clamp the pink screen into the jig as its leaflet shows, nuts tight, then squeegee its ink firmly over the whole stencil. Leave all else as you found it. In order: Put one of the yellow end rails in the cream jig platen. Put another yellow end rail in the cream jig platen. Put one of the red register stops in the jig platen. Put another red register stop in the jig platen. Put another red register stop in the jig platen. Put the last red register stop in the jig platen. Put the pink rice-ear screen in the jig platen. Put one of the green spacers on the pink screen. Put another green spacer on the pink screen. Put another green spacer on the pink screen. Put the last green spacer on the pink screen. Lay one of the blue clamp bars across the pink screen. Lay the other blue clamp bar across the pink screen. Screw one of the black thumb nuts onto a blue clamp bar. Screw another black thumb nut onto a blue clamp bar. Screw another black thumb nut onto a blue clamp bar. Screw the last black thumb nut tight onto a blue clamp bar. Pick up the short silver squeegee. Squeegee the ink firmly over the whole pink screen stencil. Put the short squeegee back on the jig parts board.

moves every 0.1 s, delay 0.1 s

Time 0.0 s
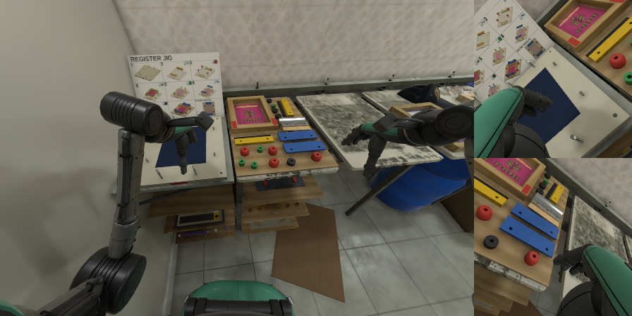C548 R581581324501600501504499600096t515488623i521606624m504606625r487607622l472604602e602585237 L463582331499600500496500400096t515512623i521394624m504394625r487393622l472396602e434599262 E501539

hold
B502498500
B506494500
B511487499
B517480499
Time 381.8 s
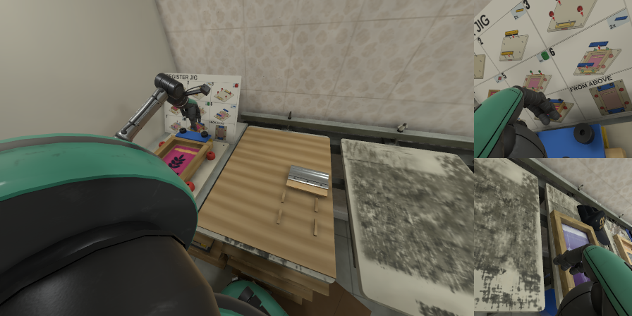C544 R630583228506600501574494567096t515488623i521606624m504606625r487607622l472604602e577589153 L451588399499600501495501400051t515486624i524421625m506419625r490459563l478461557e411565306 E545538

L554498471499533499500r500500502
L551499473499531499500r500500501
L542500478500525500500
L532500485500518500500
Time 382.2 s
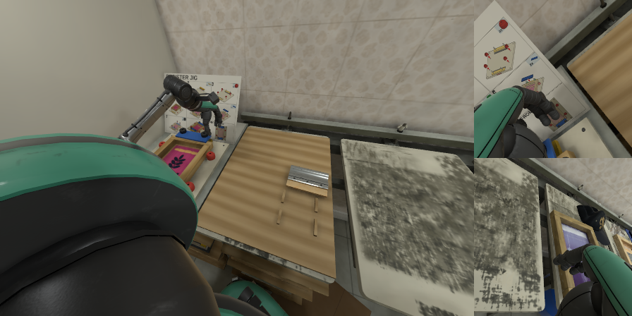C544 R630583228506600501574494567096t515488623i521606624m504606625r487607622l472604602e577590153 L471587387500600501453501412050t515486624i524421625m506421625r490460566l479461560e411566305 E545538

L519500492499510499500
L509500498499504499500
L504501500
hold
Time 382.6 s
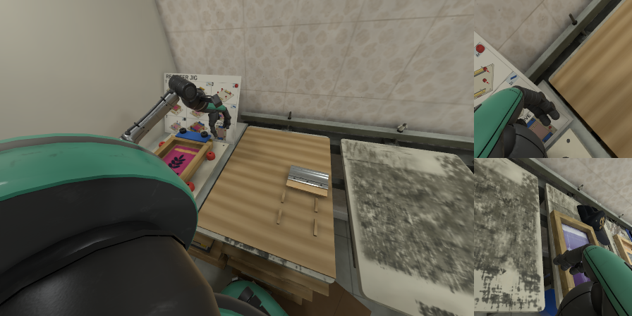C544 R630583228506600501574494567096t515488623i521606624m504606625r487607622l472604602e577590153 L477587383500600501442501418050t515486624i524421625m506421625r490460566l479461560e411566306 E545538

Li500499500
Lt500506501i500491500m500496501r500500501
Lt499522500i499474496m500482499r499499515l500501506
Lt499537493i498460488m499467494r497477541l499495528
Lt500539484i497463484m498460486r496434544l494462544
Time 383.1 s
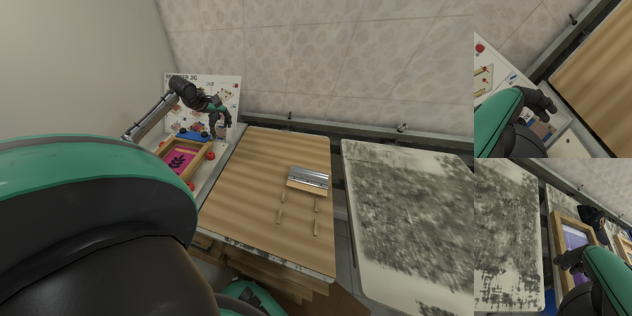C544 R630583228506600501574494567096t515488623i521606624m504606625r487607622l472604602e577590153 L477587383500600500442501418079t514500625i524403623m506409625r490460576l479462564e411566306 E545538

Lt500529483i498478488m498467484r498420523l490421522
Lt499514489i499489492m499481489r501439500l491425497
Lt501505495i500495496r501470490l497458483
Lt501502498r500487493l501487489
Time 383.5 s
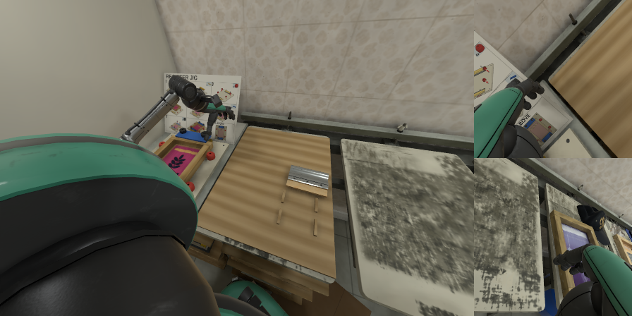C544 R630583228506600501574494567096t515488623i521606624m504606625r487607622l472604602e577590153 L477587383500600500442501418096t514535608i521372608m504371609r488378610l469385593e411566306 E545538

Lt501501498l501495494
L505502500500501500500t499500499r500497498l500496496
L509505498499503500500t500500499l499497496
L516510496497506500500l500498498e503513494
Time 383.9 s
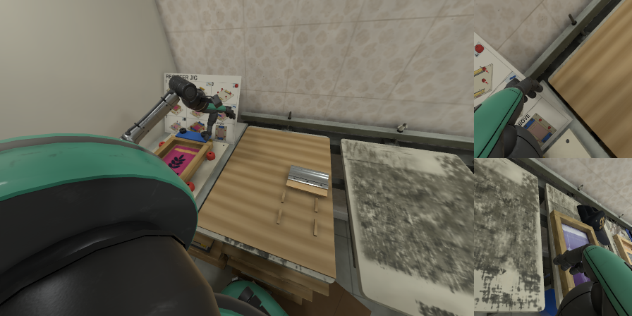C544 R630583228506600501574494567096t515488623i521606624m504606625r487607622l472604602e577590153 L477587383501600500442501419096t514536606i521370607m504370608r487370605l469376585e411566306 E545538

L523515493496509499500e508518496
L532519490496513499500e512522497
L539521487496516498500e516524499
L547522483495520498500e519524501
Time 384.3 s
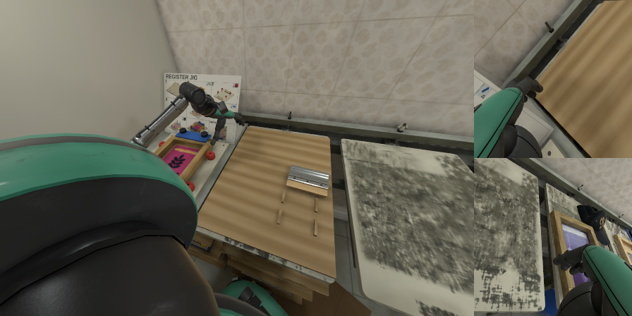C544 R630583228506600501574494567096t515488623i521606624m504606625r487607622l472604602e577590153 L486593379501600495430497428096t515536606i521370607m504370608r487370605l469375584e414569308 E545538

L554522478495523497500e523525502
L561519475496525497500e526523504
L565516471498527496500e528520505
L567513469499529496500e528516507
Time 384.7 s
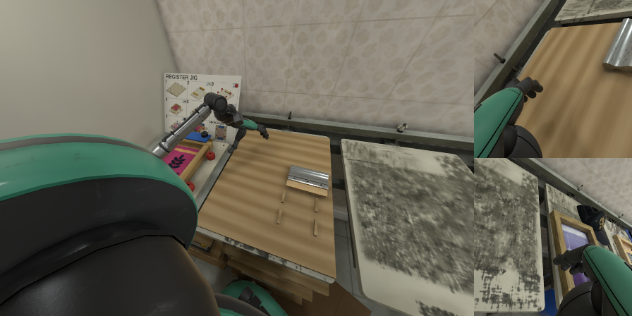C544 R630583228506600501574494567096t515488623i521606624m504606625r487607622l472604602e577590153 L507601369501599489411496454096t515536606i521370607m504370608r487370605l469375583e425576313 E545538

L566509466500530496500e527511508
L563506464501530496500e524506509
L558503464503529497500e521501508
L551502466503528497500e517498508
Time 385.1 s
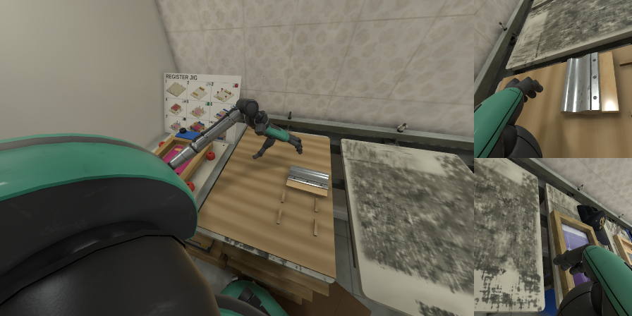C544 R630583228506600501574494567096t515488623i521606624m504606625r487607622l472604602e577589153 L531604355500600490400500495096t515536606i521370607m504370608r487370605l469375583e441580319 E545538

L544500469504525498500e513495508
L537501473504522498500e507493508
L530500477504518499500e502492506
L522500482503514499500e497492505
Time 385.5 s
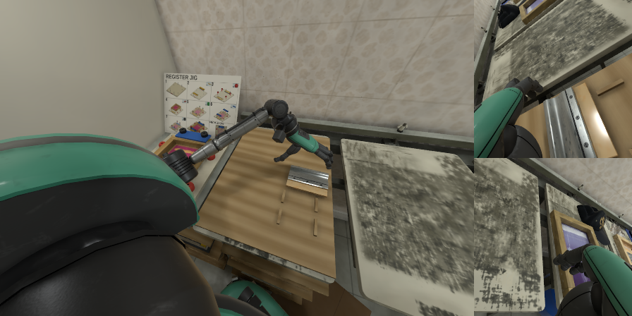C544 R629583228506600501574494567096t515488623i521606624m504606625r487607622l472604602e577590153 L547603343500600497404500529096t515536606i521370607m504370608r487370605l469375583e455579323 E545538

L516500488502510499500e491494503
L509502494501506499500e486496502
L505502498e482497500
hold
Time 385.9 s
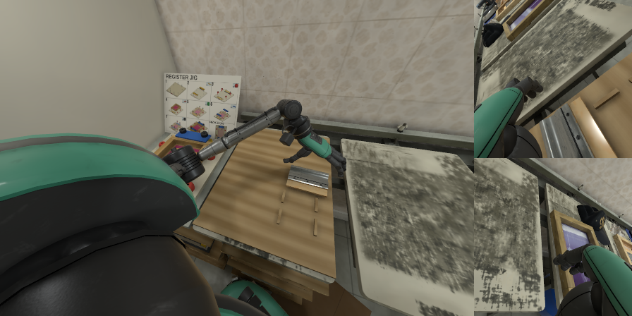C544 R629583228506600501574494567096t515488623i521606624m504606625r487607622l472604602e577589153 L552603338500600501409500541096t515536606i521370607m504370608r487370605l469375583e461577325 E545538

L502502501499500500500
hold
L502503501
L501510500
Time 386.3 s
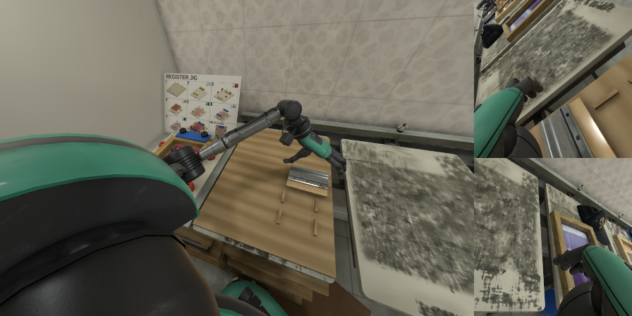C544 R630583228506600501574494567096t515488623i521606624m504606625r487607622l472604602e577590153 L552603338500600500409500541096t515536606i521370607m504370608r487370605l469375583e461577325 E545538

L500517500499499501500
L500521500
L501519501
L501518500
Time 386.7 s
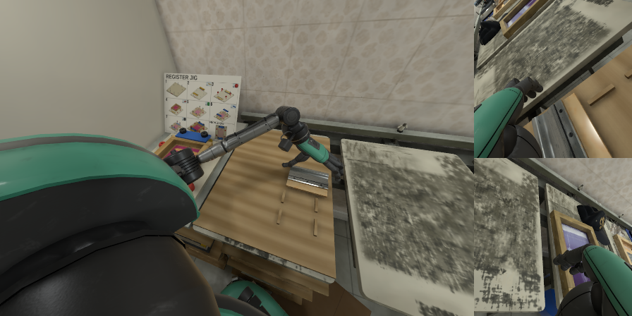C544 R630583228506600501574494567096t515488623i521606624m504606625r487607622l472604602e577590153 L551609338500600499409500541096t515536606i521370607m504370608r487370605l469375583e460578324 E545538

L501516500
L502515501
L502515501
L502515500
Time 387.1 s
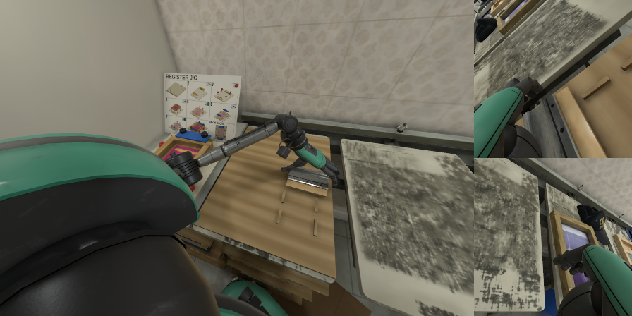C544 R630583228506600502574494567096t515488623i521606624m504606625r487607622l472604602e577590153 L551614338499600500409500541096t515536606i521370607m504370608r487370605l469375583e459580323 E545538

L502514500
L502510501
L502505501
hold
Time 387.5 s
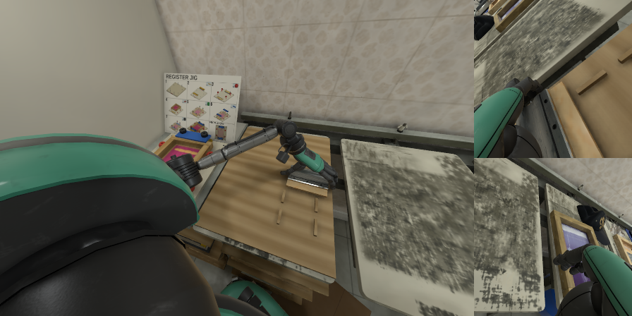C544 R630583228506600501574494567096t515488623i521606624m504606625r487607622l472604602e577590153 L551618338499600500409500541096t515536606i521370607m504370608r487370605l469375583e458581322 E545538

hold
hold
hold
L501503501
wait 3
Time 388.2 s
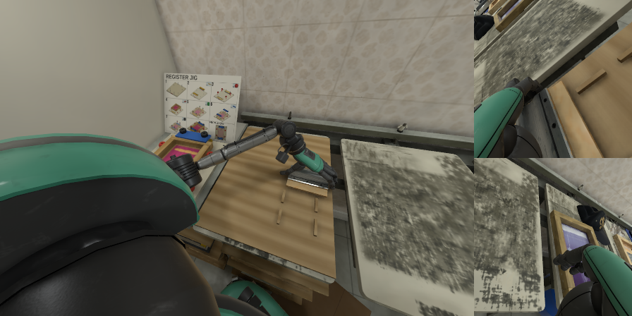C544 R630583228506600501574494567096t515488623i521606624m504606625r487607622l472604602e577590153 L551618338499600500409500541096t515536606i521370607m504370608r487370605l469375583e458581322 E545538

Lt500495505i500505504m500505504r500505504l501504505
hold
Lt500498503i500504504m500505505r500505504l501505505
Lt500502498i500503503m500505504r500504504l501505505
Li500498499m500505504r500504504l501504504
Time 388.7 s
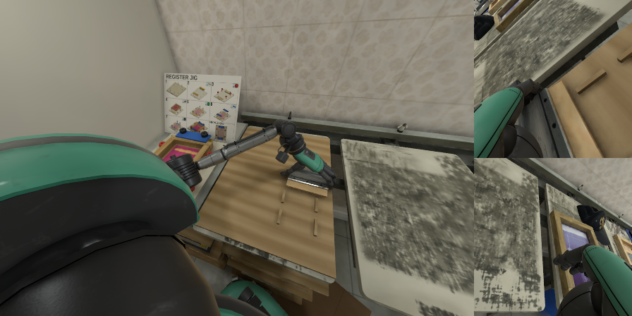C544 R630583228506600501574494567096t515488623i521606624m504606625r487607622l472604602e577590153 L551618338499600500409500541096t515534609i521374611m504375613r487375609l471380590e458581322 E545538

Lm500506504r500504504l501502502
Lt500495503i500503502m500501500r500505503l501502502
Lt500488508i500509505m500503500r500503501
Lt500480512i499513507m500505501r500504502
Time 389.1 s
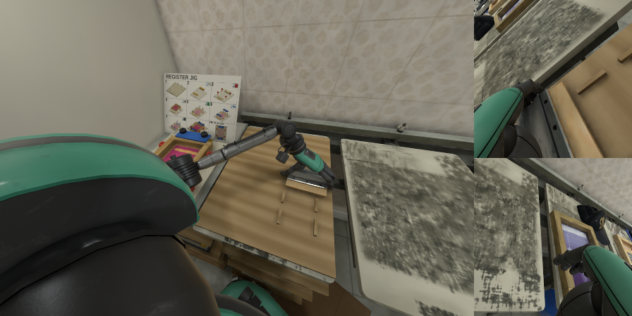C544 R630583228506600501574494567096t515488623i521606624m504606625r487607622l472604602e577590153 L551618338499600500409500541096t515534608i521375611m504379616r487379613l472384593e458581322 E545538

Lt500481511i499511505m500506502r500504502
Lt500486507i500509504m500507502l500502501
Lt500489505r500505502
Lt499490505i500512506m500510504r501506503l500501501
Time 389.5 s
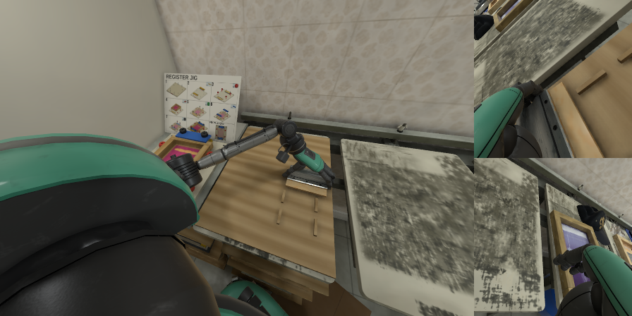C544 R630583228506600502574494567096t515488623i521606624m504606625r487607622l472604602e577590153 L551618338499600500409499541096t516526615i521379613m504380616r487380613l472386594e458581322 E545538

L502503501t499487506i500513507m500511505l500503503
L501497502t498486507i500514507m500511505r500506503
L500487503t499483507m500511504
L498481511500498500500t499482507r500506502
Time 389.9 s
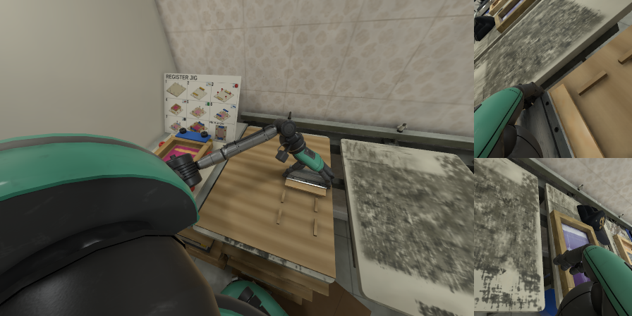C544 R630583228506600502574494567096t515488623i521606624m504606625r487607622l472604602e577590153 L551617338500600499409500541096t515526615i521382616m504383619r487383615l472389597e458581322 E545538

L494483522500496500500t500480507i500512505m500510503l500502502
L488492533500493501500t501477506i499511504m500507502r500501501l500503502
L484498539500488500500t501484503i499508503m500504501r500499500l500504502
L483501538500481500500t501488502i500506502m500503501r500499500l500503502
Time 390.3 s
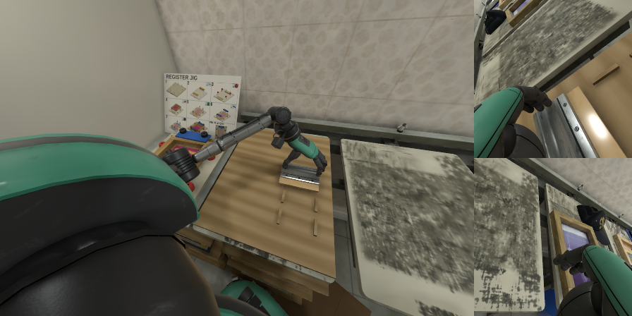C544 R630583228506600502574494567096t515488623i521606624m504606625r487607622l472604602e577590153 L547610348499600500406499534093t515503623i521396622m504393622r488387617l472392599e457578325 E545538

L483502535500476500500t500520495i501509503m500495501
L490502521500483500500t499517498i501514502m500497502r500502502l500504503
L497503508500493500500t499513499i500511502m500500502
Li500508501m500504502r500503502
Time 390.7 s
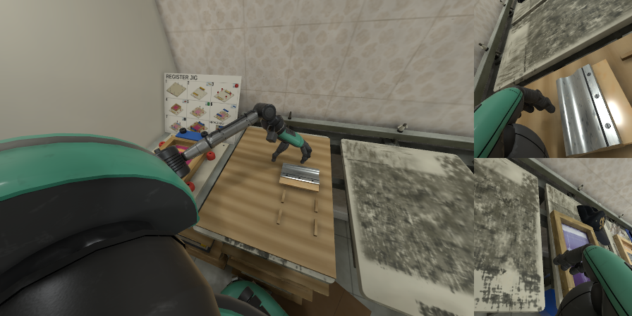C544 R630583228506600502574494567096t515488623i521606624m504606625r487607622l472604602e577590153 L541610359500600500400500510096t515514622i521409625m504391624r488387618l472395602e450576325 E545538

Lt500497501i500506500m500505501r500504503l500502501
R502502499500500500500 L503500500t500494502m500504501
Lt500493502i500505500m500506500r500504502
Lt500492501i500505500m500505500r500506501l500499500
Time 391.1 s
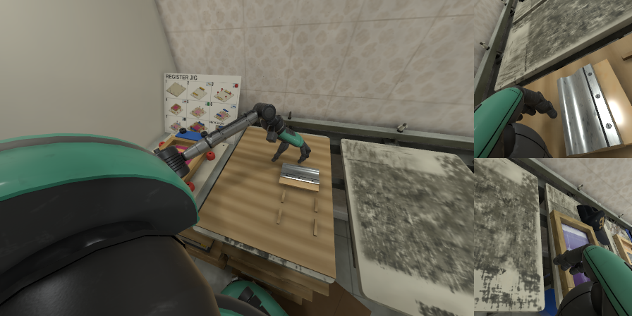C544 R629583228507600502574494567096t515488623i521606624m504606625r487607622l472604602e577590153 L541610359500600500400500509089t515510624i521417625m504397625r488391621l472398604e450576325 E545538

Lt500498500i500488501m500502500r500507501l500502501
Lt500505499i500476499m500495500r500500501l500498499
Lt500512496i500474496m500489498r500492497l500493496
Lt500516493i500478492m500485494r500489495l500489493
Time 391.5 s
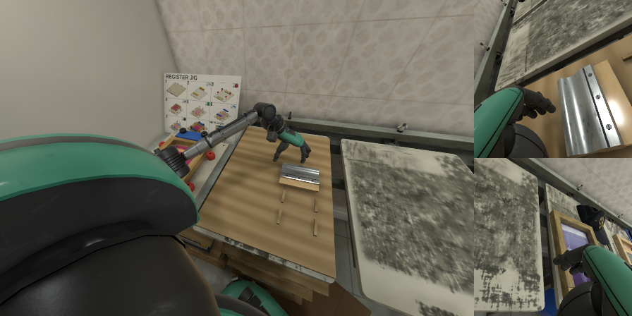C544 R629583228507600502574494567096t515488623i521606624m504606625r487607622l472604602e577590153 L541610359500600500400500509096t515509624i521400626m504397625r488395622l472397603e450576325 E545538

Lt502516491i500485492m500487493r500488492l500487490
Lt500516489i500483488m500484488r500482487l498486488
Lt498514489i500485488m500485488l497487486
hold
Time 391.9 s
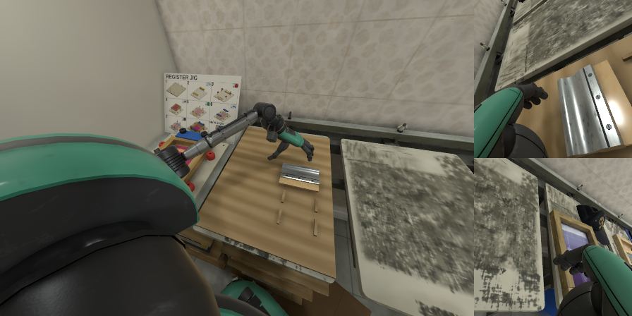C544 R629583228507600502574494567096t515488623i521606624m504606625r487607622l472604602e577590153 L541610359500600500400500509096t516530613i521378614m504378615r488377610l471381591e450576325 E545538

Lr500495496
hold
Lt501501499
hold
L502501501
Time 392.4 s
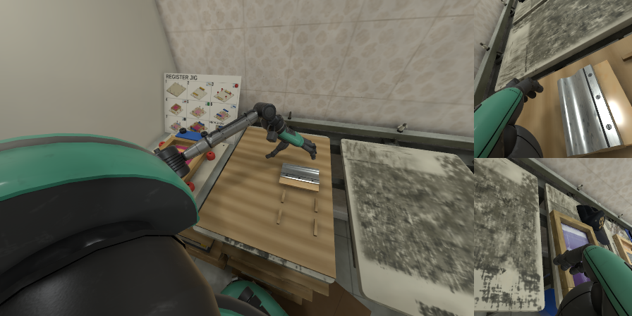C544 R629583228507600502574494567096t515488623i521606624m504606625r487607622l472604602e577590153 L541610359500600500400500509096t514536607i521371607m504370608r488369605l470377586e450576325 E545538

L502493501
L502483500
L502477500
L502479500
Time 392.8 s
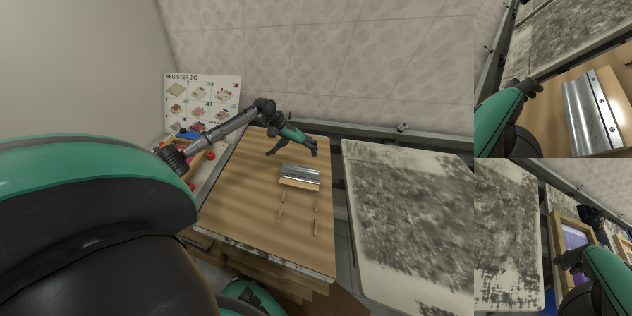C544 R629583228507600502574494567096t515488623i521606624m504606625r487607622l472604602e577590153 L541605359500600500400500509096t515536607i521371607m504370608r488369605l470377586e450574325 E545538

L503487501
hold
hold
hold
L502508501
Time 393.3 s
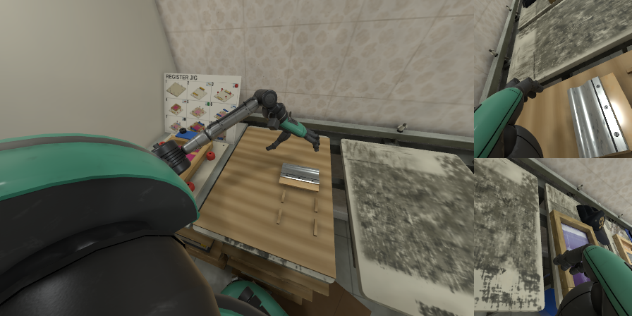C544 R629583228507600502574494567096t515488623i521606624m504606625r487607622l472604602e577590153 L541599359500600500400500509096t515536607i521371607m504370608r488369605l470377586e451573327 E545538

L502512501500499500500
L503514501
L503512501
L502511501
